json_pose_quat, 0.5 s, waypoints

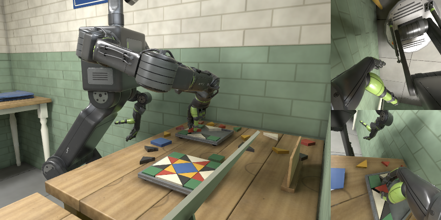R 355 -15 867, 1 0 -100, -42 91 0, 17, tips 15 30 124, 24 62 125, 6 62 125, -10 42 56, -22 42 51. L -62 193 755, -86 -22 -46, -39 -32 87, 96, tips 15 12 123, 21 -106 124, 4 -106 125, -13 -107 122, -28 -104 102. Base. Camera 478 -936 1135, -25 95 -21, 97 26 0
{"right": {"position": [0.355, -0.015, 0.867], "rotation": [0.002, -0.214, 0.977, -0.002], "gripper": 0.017, "thumb": [0.015, 0.030, 0.124], "index": [0.024, 0.062, 0.125], "middle": [0.006, 0.062, 0.125], "ring": [-0.010, 0.042, 0.056], "little": [-0.022, 0.042, 0.051]}, "left": {"position": [-0.062, 0.193, 0.755], "rotation": [0.372, 0.727, -0.450, -0.361], "gripper": 0.096, "thumb": [0.015, 0.012, 0.123], "index": [0.021, -0.106, 0.124], "middle": [0.004, -0.106, 0.125], "ring": [-0.013, -0.107, 0.122], "little": [-0.028, -0.104, 0.102]}, "base": [0.000, 0.000, 0.000]}

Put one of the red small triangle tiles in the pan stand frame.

{"right": {"position": [0.356, -0.016, 0.859], "gripper": 0.002, "thumb": [0.016, 0.041, 0.122], "index": [0.023, 0.056, 0.123], "middle": [0.006, 0.057, 0.123], "ring": [-0.011, 0.042, 0.056], "little": [-0.021, 0.042, 0.050]}}
